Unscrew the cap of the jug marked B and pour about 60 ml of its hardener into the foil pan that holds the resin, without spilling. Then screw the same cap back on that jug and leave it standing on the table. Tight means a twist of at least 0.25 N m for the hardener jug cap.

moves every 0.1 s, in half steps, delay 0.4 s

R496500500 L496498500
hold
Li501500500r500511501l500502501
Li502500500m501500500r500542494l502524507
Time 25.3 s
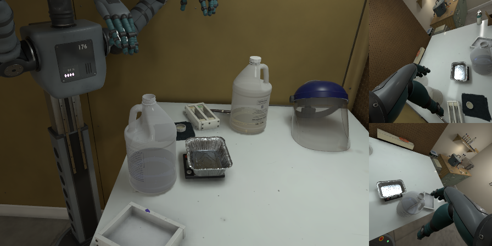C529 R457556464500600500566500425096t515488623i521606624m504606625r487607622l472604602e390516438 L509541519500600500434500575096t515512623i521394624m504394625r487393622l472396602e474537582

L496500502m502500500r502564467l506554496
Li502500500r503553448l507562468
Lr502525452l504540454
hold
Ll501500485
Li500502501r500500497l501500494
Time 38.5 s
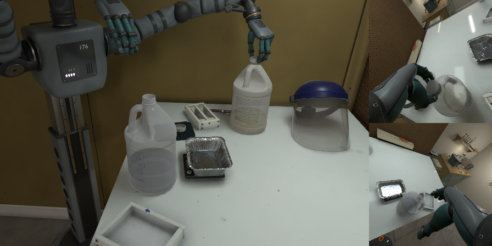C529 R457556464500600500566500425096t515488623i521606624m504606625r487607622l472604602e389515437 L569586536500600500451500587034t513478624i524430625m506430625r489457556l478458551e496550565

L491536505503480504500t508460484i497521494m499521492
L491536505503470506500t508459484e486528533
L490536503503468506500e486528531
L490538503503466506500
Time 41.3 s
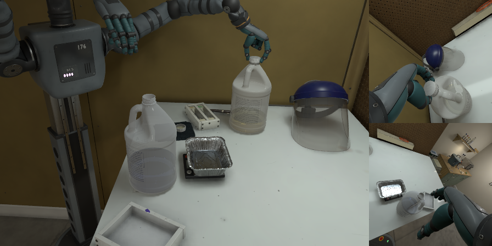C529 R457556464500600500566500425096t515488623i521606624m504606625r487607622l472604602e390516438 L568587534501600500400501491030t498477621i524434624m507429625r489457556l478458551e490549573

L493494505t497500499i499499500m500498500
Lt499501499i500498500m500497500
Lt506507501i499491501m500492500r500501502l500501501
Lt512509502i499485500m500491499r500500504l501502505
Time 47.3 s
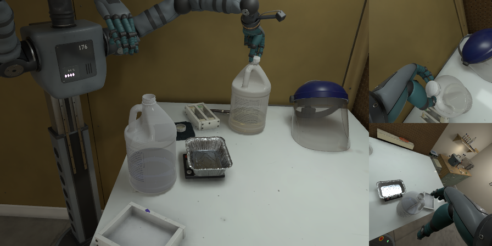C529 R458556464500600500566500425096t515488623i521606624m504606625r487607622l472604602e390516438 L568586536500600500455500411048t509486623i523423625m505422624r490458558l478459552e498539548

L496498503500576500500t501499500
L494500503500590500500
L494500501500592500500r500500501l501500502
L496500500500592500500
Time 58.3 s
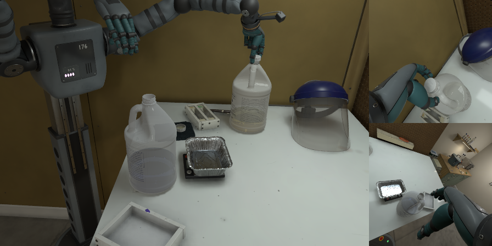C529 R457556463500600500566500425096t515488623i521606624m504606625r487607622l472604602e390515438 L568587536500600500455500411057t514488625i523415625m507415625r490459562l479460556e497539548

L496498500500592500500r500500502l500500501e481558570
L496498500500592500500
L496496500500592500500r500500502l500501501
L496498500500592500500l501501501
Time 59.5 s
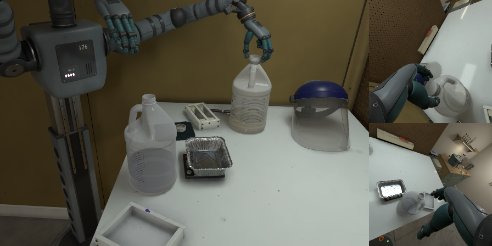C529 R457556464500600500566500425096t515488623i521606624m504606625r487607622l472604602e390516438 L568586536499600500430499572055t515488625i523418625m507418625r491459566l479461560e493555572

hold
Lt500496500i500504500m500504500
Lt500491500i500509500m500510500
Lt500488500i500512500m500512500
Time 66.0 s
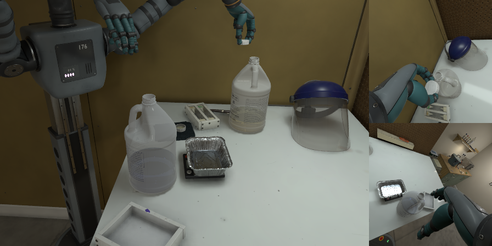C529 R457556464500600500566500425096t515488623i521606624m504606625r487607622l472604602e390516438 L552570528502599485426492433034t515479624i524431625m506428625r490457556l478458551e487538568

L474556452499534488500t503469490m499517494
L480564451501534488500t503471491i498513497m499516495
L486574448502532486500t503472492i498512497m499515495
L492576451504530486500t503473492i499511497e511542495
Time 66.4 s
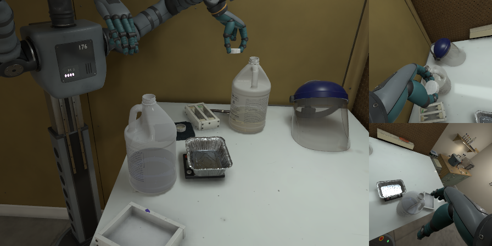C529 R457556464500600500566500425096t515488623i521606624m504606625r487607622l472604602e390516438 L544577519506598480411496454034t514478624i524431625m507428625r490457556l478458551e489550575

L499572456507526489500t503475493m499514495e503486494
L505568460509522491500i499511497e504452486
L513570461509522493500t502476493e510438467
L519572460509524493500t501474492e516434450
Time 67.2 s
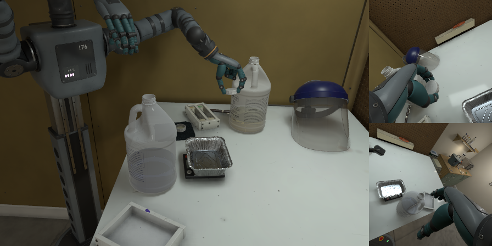C529 R457556464500600500566500425096t515488623i521606624m504606625r487607622l472604602e390516438 L543607500513598483401512495034t516478624i524431625m506428625r490457556l478458551e493555571

L557572477513526508500
L562564483513524510500
L552544488507520509500
L535522492503512506500
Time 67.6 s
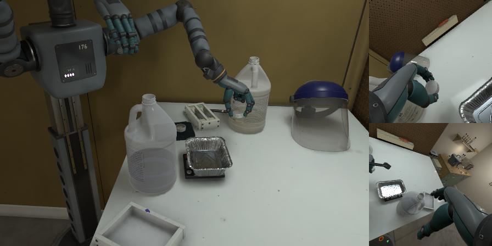C529 R457556463500600500566500425096t515488623i521606624m504606625r487607622l472604602e390516438 L550625491513599490402514516034t516478624i524431625m507428625r490457556l478458551e499548556

L525510497502508504500
L520510500502508504500t501475493i499511497m500514495
L520512500502506504500t500480495i499509498m501512496e506520466
L514512498500504502500e500506448
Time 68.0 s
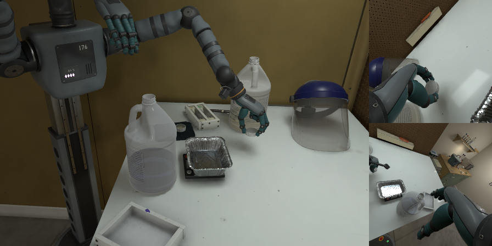C529 R458556463500600500566500425096t515488623i521606624m504606625r487607622l472604602e390516438 L564641488503600499406503535034t516478624i523431625m505428625r490457556l478458551e504552536

L504506497e497500457
hold
L496496502
Lt501476494i499510498m499513496
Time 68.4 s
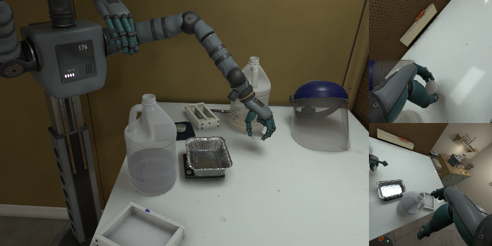C529 R457556464500600500566500425096t515488623i521606624m504606625r487607622l472604602e390515438 L568643488499600500408499539034t516478624i524431625m506428625r490457556l478458551e505554532

Lt502475493i499510497
hold
hold
hold
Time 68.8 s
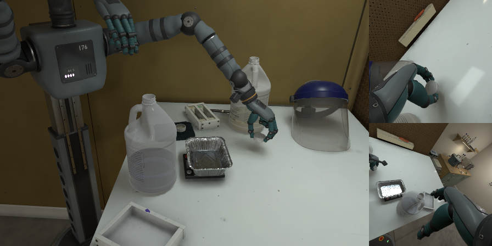C529 R457556463500600500566500425096t515488623i521606624m504606625r487607622l472604602e390516438 L569644488499600500408499540034t515479624i524431625m507428625r490457556l478458551e504554527

hold
R496502502 L494500499t502474493i498511497m500514495
L494502499
R496504500 L496502502
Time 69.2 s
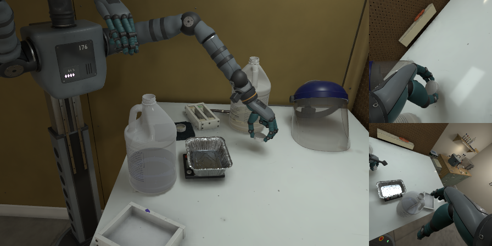C529 R457556464500600500566500425096t515488623i521606624m504606625r487607622l472604602e390516438 L570644488499600500408499540034t515479624i524431625m506428625r490457556l478458551e504554527

R496504500e504508500 L496502502e500510498
R496504500e504510500 L494504501e500512498
R496504502e504508500 L494504499e502512500
R496506502e504506500 L496502500e502512500
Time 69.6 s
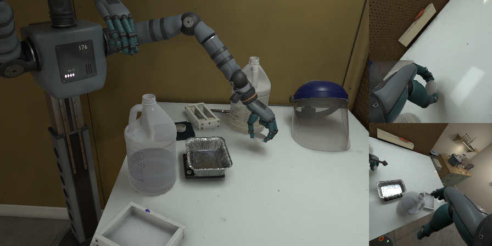C529 R457557464500600500566500425096t515488623i521606624m504606625r487607622l472604602e390516438 L570645488499600500408499540034t515479624i523431625m507428625r490457556l478458551e504554527

R496508500e504508500 L496504502e502512500
R496506500e504510500 L494506501e502514500
R496506500e504510500 L494506499e502514500
R496508502e504510500 L496506500e502514500
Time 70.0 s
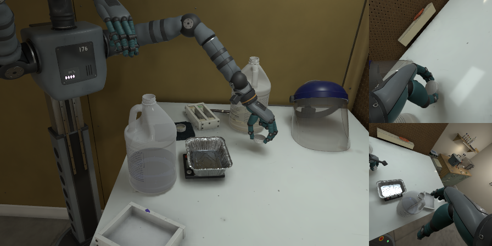C529 R457558464500600500566500425096t515488623i521606624m504606625r487607622l472604602e390517438 L570646488499600500408500540034t515479624i523431625m507428625r490457556l478458551e504555527

R496508502e504512498 L496506500e502516500
R496508500e504512498 L494508501e502516500
R496510500e504512500 L494508501e502514500
R496510500e504512500 L496506502e502516500
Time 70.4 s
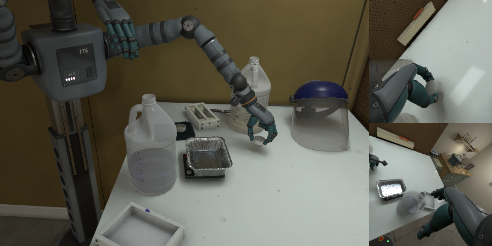C529 R457560464500600500566500425096t515488623i521606624m504606625r487607622l472604602e390519438 L570648488499600500408499540034t515479624i523431625m507428625r490457556l478458551e504557526

R496510502e504512500 L496506500e502516500
R496508502e504512500 L496508500e502516500
R496510500e504512500 L494508499e502516500
R496510500e504512498 L494508501e502516500
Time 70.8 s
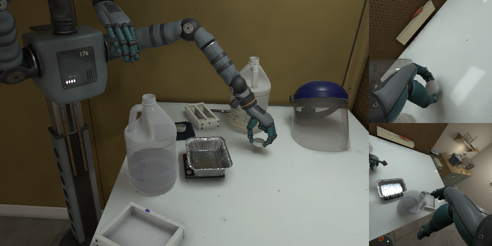C529 R457562464500600500566500425096t515488623i521606624m504606625r487607622l472604602e390521438 L569650488499600500408499540034t515479624i523431625m507428625r490457556l478458551e504559526

R496510500e504512498 L496508502e502516500
R496510502e504512500 L496508500e502518500
R496510502e504512500 L496508500e502516500
R498508500e504510500 L496508502e502516500
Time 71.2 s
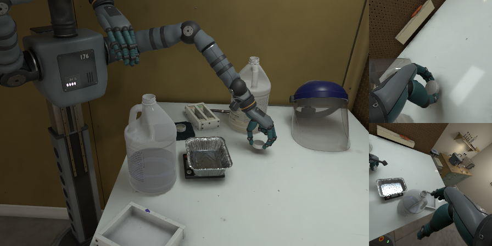C529 R457564464500600500566500425096t515488623i521606624m504606625r487607622l472604602e390523438 L569652488499600500408499540034t515479624i523431625m507428625r490457556l478458551e504561526

R498508500e504510498 L494508501e502516500
R496508500e504512498 L494508499t503474493m499514495e502514500
R496508502e504512498 L494506499e502514500
R496508502e504510500 L496506502e502514500
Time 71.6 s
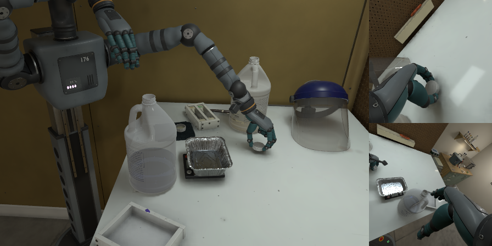C529 R457567464500600500566500425096t515488623i521606624m504606625r487607622l472604602e390526438 L570655488499600500408499540034t515479624i523431625m507428625r490457556l478458551e504564526

R496508500e504510500 L496506502e502514500
R496506500e504510500 L496504500e502514500
R496506500 L494504499e502512500
R496506502 L496504500e500510500
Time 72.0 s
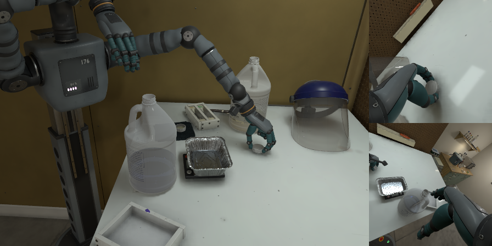C529 R457568464500600500566500425096t515488623i521606624m504606625r487607622l472604602e390527438 L569657488499600500408499540034t516479624i523431625m506428625r490457556l478458551e504565526

R496506502 L496504502e502512500
L494506501t502471492i499512497m499515495e502512500
R498504500 L496508502t502468489i498514496m499517494e500510500
R498500500 L498498500t503464487i498516495m499519493
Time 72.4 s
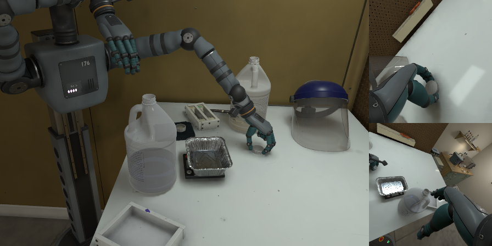C529 R457570464500600500566500425096t515488623i521606624m504606625r487607622l472604602e390529438 L570658488499600500408500540034t516479624i523431625m506429625r490457556l478458551e504567527

hold
hold
L494498501
hold
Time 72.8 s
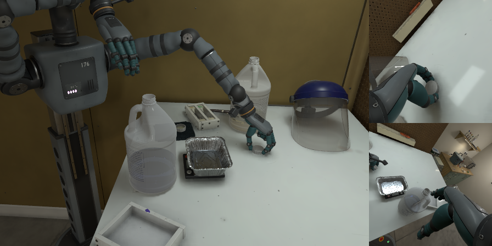C529 R457571464500600500566500425096t515488623i521606624m504606625r487607622l472604602e390530438 L570658488499600500408499540034t516478624i523431625m505429625r490457556l478458551e504568527

Lt501473492i499512497m501514495
Lt500491498i500504499m500505498
Lt500501500i500499500m500499500
Lt500501500m499499500
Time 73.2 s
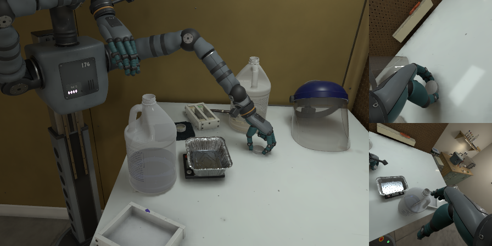C529 R457571464500600500566500425096t515488623i521606624m504606625r487607622l472604602e390530438 L570658488499600500408499540033t516478624i523431625m505429625r490457556l478458551e504568527

Lt500501500i500498500m500498500
Lt500501500i500498500m500498500
Lt500506500i500494500m500494500r500501502l500501501
Lt500512499i500488500m500487500r500503503l501503503
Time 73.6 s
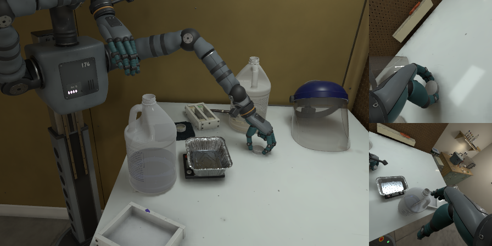C529 R457571464500600500566500425096t515488623i521606624m504606625r487607622l472604602e390530438 L570658488499600500408499540037t516480624i523430625m505428625r490457556l478458551e504568527

Lt499511500i500489501m501486500r500502506l500501504
Lt499506500m501487500r500501504l501501503
Lt499501500m502492500r500500503l501500506
Lt500499500m501497500r500500502l501501504
Lm500504500r500500502l500500504
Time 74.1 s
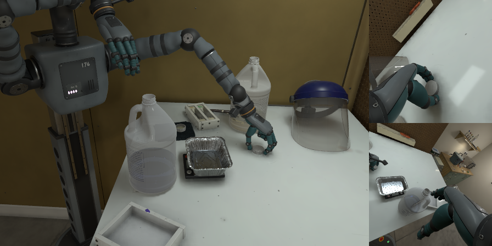C529 R457571464500600500566500425096t515488623i521606624m504606625r487607622l472604602e390530438 L570658488499600500408499540054t516488624i523420625m505419625r490459558l478460552e504568527

Li501499499m500506500r500500502l500500502
Lr500500502
Li501498499r500500502
Li500499500m500502500r500500502
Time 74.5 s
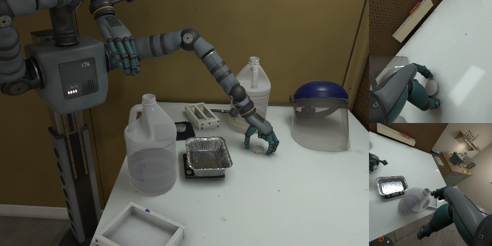C529 R457571464500600500566500425096t515488623i521606624m504606625r487607622l472604602e390530438 L570658488499600499408500540064t515492624i523416626m507409625r490460562l479461558e504568527

R496498502 Lm499502501
R496488502e504490498 L494490501i499501501m499502501e502496498
R496474500e504472498 L494472501e502478500
R496460500e502460498 L496456500e502466500
R496452500e502458500 L496450500e502462502
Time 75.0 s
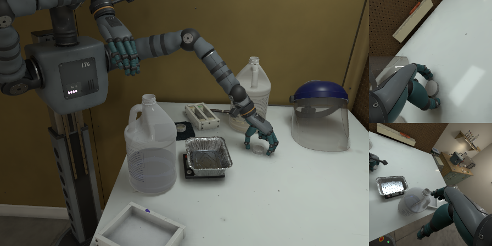C529 R457571464500600500566500425096t515488623i521606624m504606625r487607622l472604602e390530438 L570658488499600500408500540062t515491624i524415625m507414625r490460565l479461560e504568527

R496452502e504460500 L496450500m500499500e500462502
R496458502e504462500 L494458499e502466500
R496472500e504466497 L494472501e502474496
L496488502
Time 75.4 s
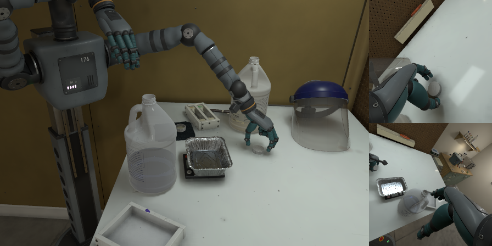C529 R457564464500600500566500425096t515488623i521606624m504606625r487607622l472604602e390522438 L570651488499600500408499540060t515491624i523416626m506416626r490460566l479461560e504559527

hold
hold
hold
hold
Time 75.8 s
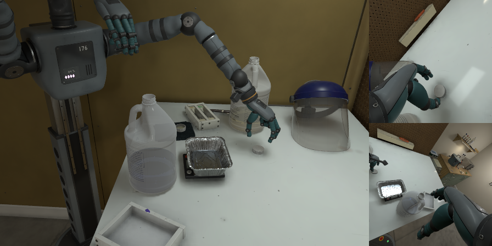C529 R457556464500600500566500425096t515488623i521606624m504606625r487607622l472604602e390515438 L570644488499600500408499540061t515491624i523416626m506415626r490460566l479461560e504553527

R496498502 Li500499500
Lt500502501i499496501m500507498
Lt500509501i497489501m499523488
Lt500516500i494483499m499538466
Lt500518498i494484497m500533459
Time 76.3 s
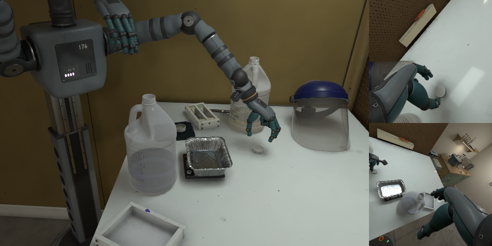C529 R457556464500600500566500425096t515488623i521606624m504606625r487607622l472604602e390515438 L570643488499600500408499540061t515491624i523416626m506415626r490460566l479461560e504553527

Li495490497m501518465
Lm501505484
Lm501502493
Lm500500495
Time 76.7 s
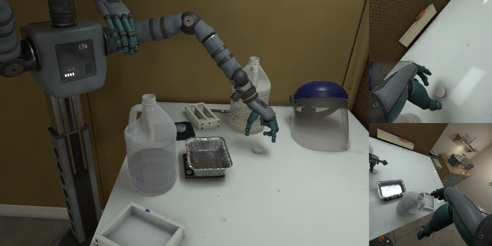C529 R457556464500600500566500425096t515488623i521606624m504606625r487607622l472604602e390515438 L570643488499600500408499540064t515503625i519402626m505447604r490460566l479461560e504553527

hold
hold
L492494501
L483488504500500504500
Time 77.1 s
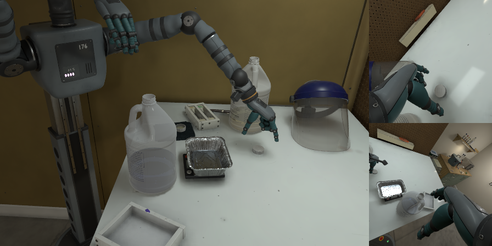C529 R457556464500600500566500425096t515488623i521606624m504606625r487607622l472604602e390515438 L570643488499600500408499540071t515512623i516395624m506457578r490460566l479461560e504553527

L475478505499502508500e500492530
L467468506501502512500e500494548
L461456503501506512500e497492560
L456442501499510512500e492492569
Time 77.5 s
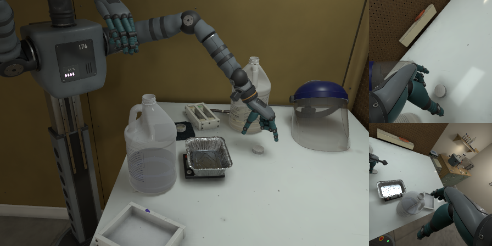C529 R457556464500600500566500425096t515488623i521606624m504606625r487607622l472604602e390515438 L569643488499600500408499540071t515512623i516395624m506457575r490460566l479461560e504553527

L452426496497512508500e489498575
L452410498496516503500e486506579
L455392503496518498500e482514580
L461380509495516489500e478524578
